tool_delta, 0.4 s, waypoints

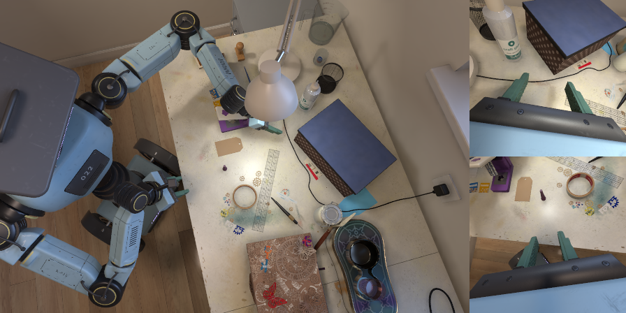R -174 980 176, 49 82 30, 52 0 -85, 39. L 157 994 411, 75 66 -7, -9 -1 -100, 73. Camera 1099, 0 96 27, 100 0 0

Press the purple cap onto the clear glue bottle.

R562500568500500500500 L549415537499520501511
